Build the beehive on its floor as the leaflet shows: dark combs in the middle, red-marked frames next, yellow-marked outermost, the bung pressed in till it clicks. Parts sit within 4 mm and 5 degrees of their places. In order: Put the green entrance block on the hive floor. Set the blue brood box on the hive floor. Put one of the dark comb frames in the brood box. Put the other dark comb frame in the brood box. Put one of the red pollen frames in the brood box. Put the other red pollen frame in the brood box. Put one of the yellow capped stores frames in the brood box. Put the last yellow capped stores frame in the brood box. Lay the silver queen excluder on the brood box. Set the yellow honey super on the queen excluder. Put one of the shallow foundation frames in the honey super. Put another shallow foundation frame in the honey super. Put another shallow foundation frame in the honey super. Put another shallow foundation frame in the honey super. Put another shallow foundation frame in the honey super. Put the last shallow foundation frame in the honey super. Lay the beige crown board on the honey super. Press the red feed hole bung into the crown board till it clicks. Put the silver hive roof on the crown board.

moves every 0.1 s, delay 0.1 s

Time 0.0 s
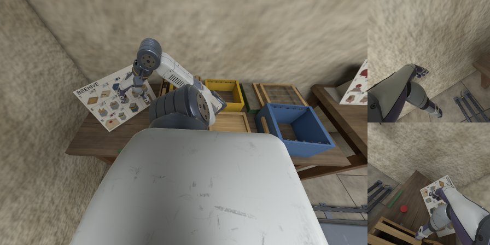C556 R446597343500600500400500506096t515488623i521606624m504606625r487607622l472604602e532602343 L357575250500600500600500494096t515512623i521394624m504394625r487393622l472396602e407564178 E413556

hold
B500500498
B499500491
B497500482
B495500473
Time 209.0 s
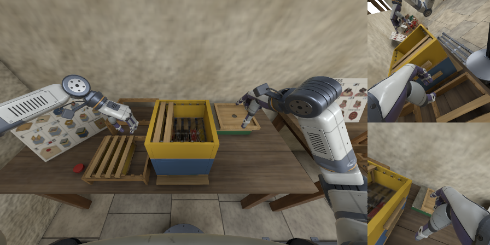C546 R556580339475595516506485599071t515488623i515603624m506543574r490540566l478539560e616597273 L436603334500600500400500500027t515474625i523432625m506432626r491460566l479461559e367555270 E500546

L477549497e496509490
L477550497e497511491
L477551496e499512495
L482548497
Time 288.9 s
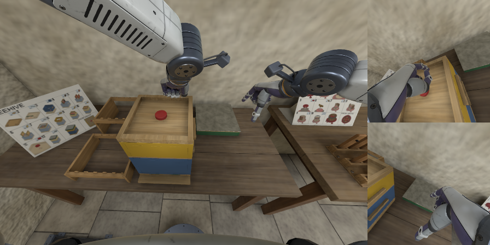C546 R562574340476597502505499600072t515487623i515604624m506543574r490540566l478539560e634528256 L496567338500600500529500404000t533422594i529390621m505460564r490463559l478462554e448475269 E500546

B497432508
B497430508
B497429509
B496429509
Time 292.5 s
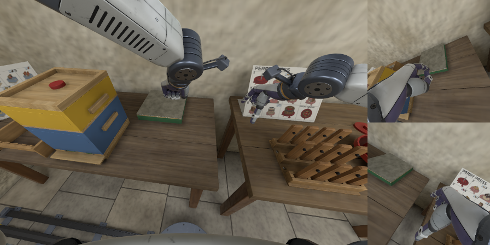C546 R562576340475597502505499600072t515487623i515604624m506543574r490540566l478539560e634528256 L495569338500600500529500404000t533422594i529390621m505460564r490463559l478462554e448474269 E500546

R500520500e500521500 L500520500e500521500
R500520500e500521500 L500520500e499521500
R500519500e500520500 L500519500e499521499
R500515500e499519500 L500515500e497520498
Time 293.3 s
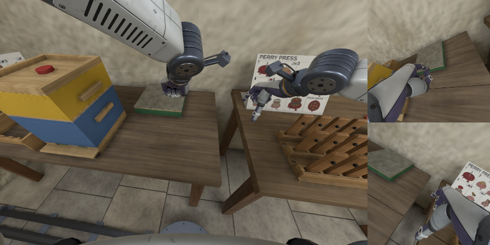C546 R562574340475597502505499600072t515487623i515604624m506543574r490540566l478539560e633528256 L496567338500600500529500404000t533422594i529390621m505460564r490463559l478462554e448475268 E500546

hold
hold
R494503508 L493503508500498499500e491504509
R488505517501501500500e492496520 L485506517500497498500e480510520
R479507529 L475510529499495497500e466518532
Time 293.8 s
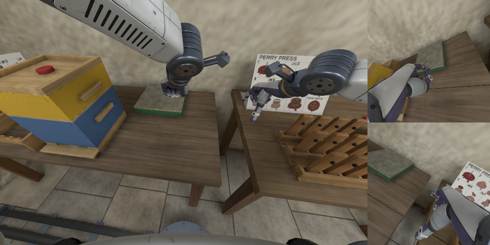C546 R561574341475597503505499600072t515487623i515604624m506543574r490540566l478539560e632528258 L495567339500600500530500405000t533422594i529390621m505460564r490463559l478462554e446476270 E500546

R474510537501502500500 L468512537499493496500e457526538
R470510541502502501500 L464513542500492495500e453533539
R470511541502502501500 L463514542500492495500e454538536
R470510541502502500500 L464513542500492496500e457542532
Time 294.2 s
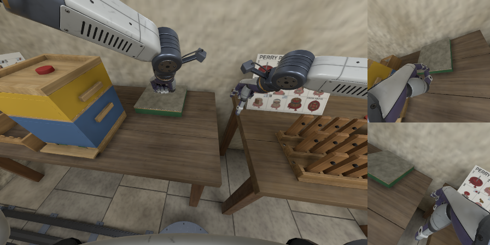C546 R551578355475597504507497600072t515487623i515605624m506543574r490540566l478539560e624522272 L483571353506600499538497408000t533422594i529390621m505460564r490463559l478462554e430486284 E500546

R470510542502502500500 L464513542500491496500e460545528
R470510543502502501500 L463513543500491495500e464547524
R470511543502503501500 L463514542500491495500e470546520
R471511542502503500500 L463514542500492495500
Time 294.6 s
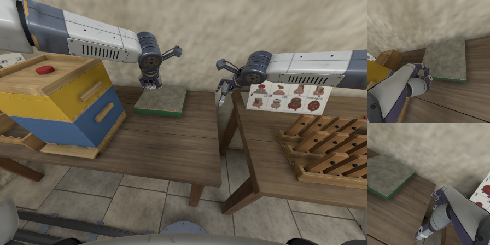C546 R540582370475597507509496599072t515487623i515605624m506543574r490540566l478539560e610520289 L470576368511599499548494412000t533422594i529390621m505460564r490463559l478462554e413504296 E500546

R471510541503502500500 L464513542500492495500
R471509541503502501500 L465512542500492495500
R472511542502502501500 L465514541500491496500
R472514542502502500500e456516526 L465517541500492496500
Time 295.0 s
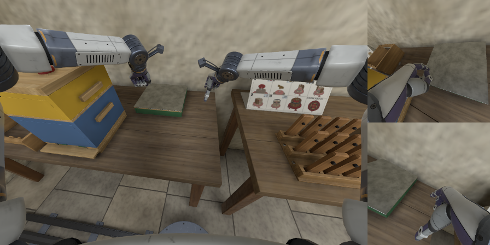C546 R526586389474596510512493599072t515487623i515605624m506543574r490540566l478539560e594524303 L453582388519598500558488420000t533422594i529390621m505460564r490463559l478462554e408517302 E500546

R472518540502502500500e455519523 L467522540500493496500
R474524537502502500500e456525520 L469528537500494496500
R477530534502502500500e458531517 L473534533501494497500
R481533529502502500500e462533513 L478538529501495498500
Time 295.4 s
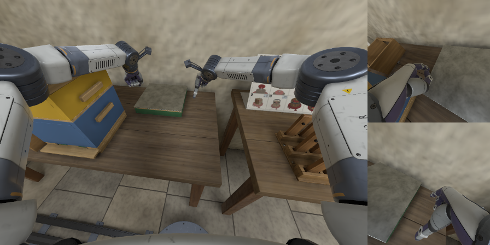C546 R515594406474596512515492599072t515487623i515605624m506543574r490540566l478539560e576533313 L439591404525597501566484427000t533422594i529390621m505460564r490463559l478462554e412530308 E500546

R484534525e464534509 L482539525501497499500
R489528518 L486532518501498499500
R493519512 L492521512
R497509506 L497510506
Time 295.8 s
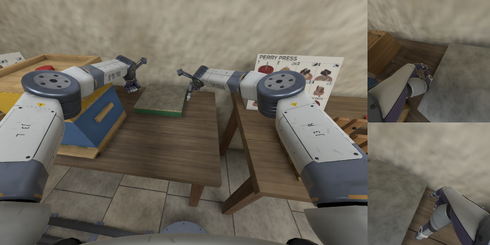C546 R508606415474596513516491598072t515487623i515605624m506543574r490540566l478539560e560546317 L431605414527596502569482430000t533422594i529390621m505460564r490463559l478462554e419544314 E500546

hold
R501500501501501500500
R501500500
hold
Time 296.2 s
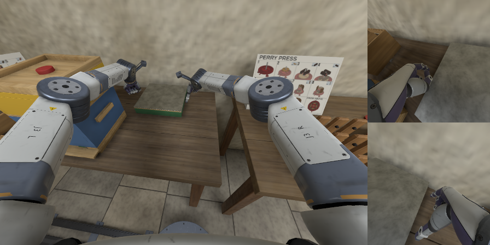C546 R506610418474596514517490598072t515487623i515605624m506543574r490540566l478539560e558549317 L429609416528596503569482430000t533422594i529390621m505460564r490463559l478462554e422548315 E500546

hold
R500508501 L501506500
R499517501 L502513500
R498526501 L503520501
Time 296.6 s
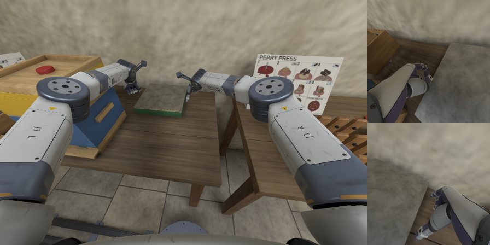C546 R507610418474596515517490598072t515487623i515605624m506543574r490540566l478539560e558549317 L429609416528596503569483430000t533422594i529390621m505460564r490463559l478462554e422548315 E500546

R497526501 L504522501
R493520501 L508516500
R489510501 L512508498
R486502500500499501500 L518502496
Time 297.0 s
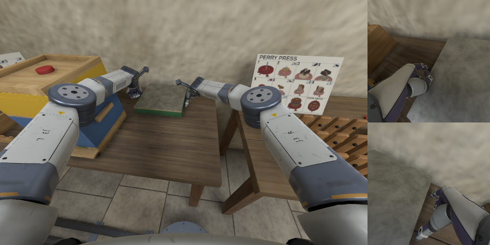C546 R506620418474596514517490598072t515487623i515605624m506543574r490540566l478539560e554556317 L431617416528596503569482430000t533422594i529390621m505460564r490463559l478462554e424553315 E500546

R485500499500499502500 L522501495500501499500
R485499499501499502500e494502499 L524501495499502499500e504492501
R483499497501499502500e493500499 L527501495499504498500i502504502
R483499496500498502500t508500501e494503499 L526502496i502512506
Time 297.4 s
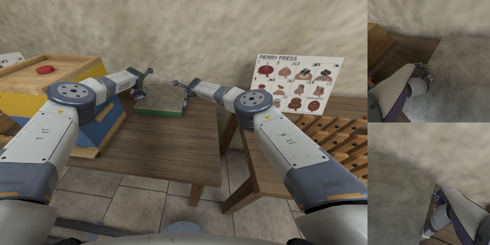C546 R501621418473595515517490598071t509488622i512605624m506543574r490540566l478539560e551558317 L437618415528596504570482431000t533422594i525380616m505460564r490463559l478462554e424550315 E500546

R482499496t511500501i505501500e492503499 L524502497499505498500i504516509
R481499496500497502500t514499501i507501501 L521503497i510523512
Rt516499501i508501501 L520503498500506499500i512528514
R481499496t518499501i509501501 L517503499i513532516
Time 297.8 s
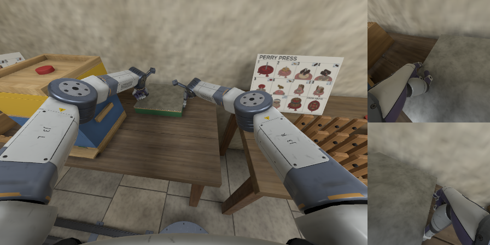C546 R500621418472595514517490598071t506488622i510605623m506543574r490540566l478539560e550559317 L440618414529596503570481431000t533422594i519368608m505460564r490463559l478462554e425549316 E500546

Rt520499501i510500501 L515502500i513535516
R481497496t521499501i511500502 L515501500i513537516
R481495496501498502500t523499501 L515500501i513536515
R482492497t524499500i512500501 L516496501i513537514
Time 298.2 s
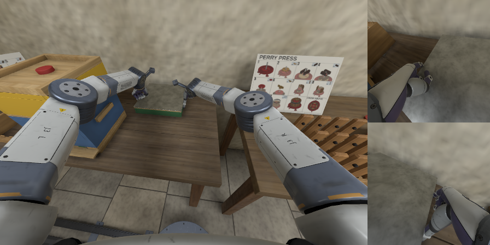C546 R500621418472595514516490598071t507489622i511606623m506543574r490540566l478539560e551559317 L439618414529596504571481432000t533422594i521373612m505460564r490463559l478462554e425550316 E500546

R483488497t525499500i513499501 L518493500i512538514
R487483495t525500500i513500501 L523487499i511540513
R493477493t525502500i513502500 L529482496501508499500i508540512
R500467490i513503500 L537472492i509540511
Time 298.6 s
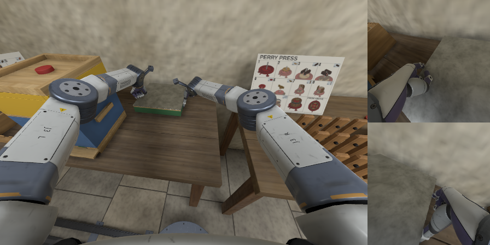C546 R501619418471595514517490598073t511486622i513603624m506543574r490540566l478539560e553557317 L438616415529596503571481432000t533422594i524377615m505460564r490463559l478462554e426549315 E500546

R503459485501497502500t524504501 L540464486i510541511
R500453476i512504500e532461496 L537458475501507499500i510541510
R494452467501496502500t523503501e531457492 L530457464
R489452461i512502500 L524456458501506499500i507542508
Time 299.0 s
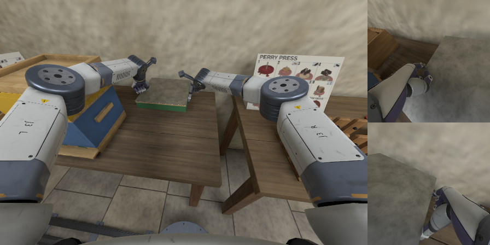C546 R509606413472595514516490598072t511488623i515606624m506543574r490540566l478539560e567546316 L445603410528596504571482432000t533422594i527382618m505460564r490463559l478462554e421538313 E500546

R487454459501496501500 L521457455i508541508
R487455459501495501500 L521458455500507499500i507541507e477462476
R488455459t525501500i511500501 L521459456500507499500
R489455459500496502500t525501499e517470484 L520459456500506499500
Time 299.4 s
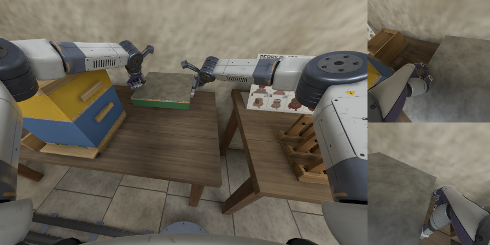C546 R511589399472595514513489599071t512489623i516607623m506543574r490540566l478539560e581531310 L446586394528596505573482434000t533422594i529385619m505460564r490463559l478462554e409521304 E500546

R489456459500496501500t526500499e516471483 L519458455500506499500
R489456459500496501500e515473482 L518458455
R490456459501496501500t526501499i510500501e514474481 L518459456501506499500
R491456459e512476481 L517460456
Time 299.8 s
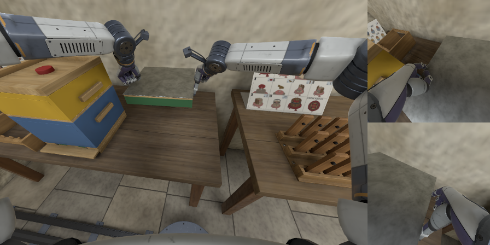C546 R513574384471595513511489599072t513488623i516606624m506543574r490540566l478539560e591520302 L448570377528596506575482436000t533422594i530386619m505460564r490463559l478462554e401510293 E500546

R492456460500496501500e511478481 L517459456500506500500
R492456460500496501500t526502499e511479480 L516459455500506500500i505535506
R492457460e509480480 L516459456500506500500i505535506
R493457459501497501500t526503499i510502500e509480479 L515459456500506499500
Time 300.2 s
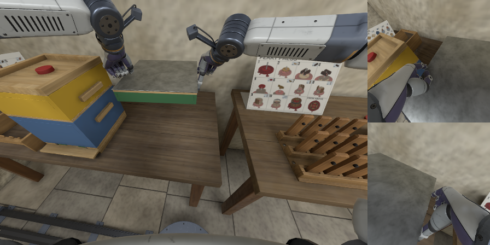C546 R515558369471595512508489599072t515486623i516604624m506543574r490540566l478539560e598512294 L449555360528596507577482438000t533422594i531387619m505460564r490463559l478462554e396502282 E500546

R493457459501497501500e508481479 L514459456500505499500i505534507
R494457459501497501500t525504499i509503499e507482480 L514459455
R494458460500497501500e505483480 L514460456501505500500
R495461463 L514464459i504535507
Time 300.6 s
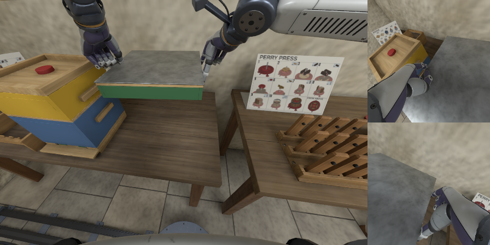C546 R516542353471595512505489599073t516486623i517604624m506543574r490540566l478539560e604506284 L450539343528596507578482440000t533422594i531386619m505460564r490463559l478462554e392496271 E500546

R494466467500498501500t523505500i508504499 L513468464500505500500i503536506
R493473475t522506501i508505499 L512475473
R493481483501499501500t521507501i507506498 L511482482i503535506
R492489491 L511491490i503534506
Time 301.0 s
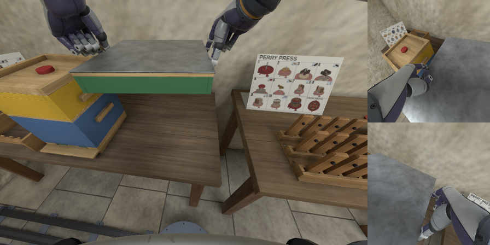C546 R517529341471595511503489599073t515486623i517605624m506543574r490540566l478539560e606502278 L451526330528596508579482442000t533422594i531389620m505460564r490463559l478462554e392492264 E500546

hold
Li502533505
Ri507502500
Rt524503500i506502500
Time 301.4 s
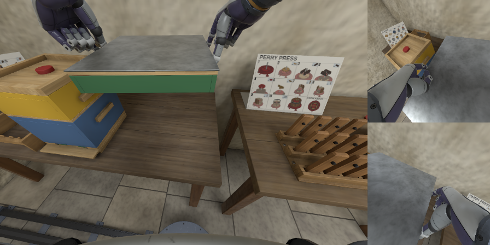C546 R517527339471595511502489599071t514489623i516607623m506543574r490540566l478539560e607501277 L452525328527596508579482442000t533422594i531389621m505460564r490463559l478462554e392491262 E500546

Ri506501500
B500502500
Rt525503500 B501508499
Ri506501500 B503516497
